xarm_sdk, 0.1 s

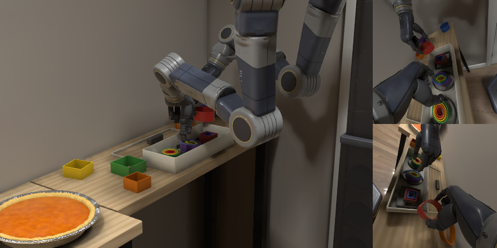R 475 -175 89, 0 0 -100, 40 91 0, 34, tips 15 13 124, 15 79 125, 7 44 63, -10 41 57, -22 41 51. L 411 3 73, 0 -1 -100, -41 91 -1, 32, tips 15 -14 124, 15 -79 125, 6 -43 74, -10 -40 66, -21 -39 59. Base. Camera -519 1290 611, 56 -77 -31, -81 -58 -1
right.set_servo_cartesian([475.1, -175.0, 88.8, -179.9, 0.2, 156.2])
right.set_gripper_position(299)
right.move_thumb(14.8, 12.6, 124.4)
right.move_index(15.0, 78.8, 125.2)
right.move_middle(6.5, 44.1, 63.4)
right.move_ring(-10.2, 41.0, 56.6)
right.move_little(-21.7, 41.4, 51.3)
left.set_servo_cartesian([411.0, 2.9, 73.2, -179.7, -0.4, -155.9])
left.set_gripper_position(284)
left.move_thumb(15.0, -14.2, 124.3)
left.move_index(15.5, -79.3, 125.4)
left.move_middle(6.4, -43.3, 73.8)
left.move_ring(-10.0, -40.2, 66.2)
left.move_little(-21.4, -38.7, 59.3)
base.move(0.0, 0.0, 0.0)

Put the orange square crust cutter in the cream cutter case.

right.set_servo_cartesian([467.7, -154.0, 88.8, -180.0, 0.2, 156.6])
right.set_gripper_position(167)
right.move_thumb(15.2, 25.5, 123.3)
right.move_index(15.5, 66.3, 124.4)
right.move_middle(6.6, 45.0, 62.4)
right.move_ring(-10.2, 43.0, 55.7)
right.move_little(-21.1, 40.6, 51.7)
left.set_servo_cartesian([407.9, 47.8, 72.6, -179.7, -0.5, -146.9])
left.set_gripper_position(287)
left.move_thumb(15.2, -14.1, 124.3)
left.move_index(15.5, -79.4, 125.4)
left.move_middle(5.7, -43.2, 73.7)
left.move_ring(-10.1, -40.2, 65.5)
left.move_little(-20.8, -38.7, 58.6)
